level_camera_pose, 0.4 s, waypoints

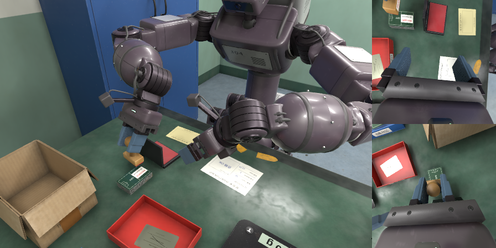R -150 384 485, -39 82 -42, -74 -1 67, 29. L 27 390 481, -52 73 45, 68 3 73, 94. Camera 512, -1 56 83, 100 2 0
R463596371461582458426499567029 L507597370448573545568503573094

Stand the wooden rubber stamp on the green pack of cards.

R462605370461582458426499567025
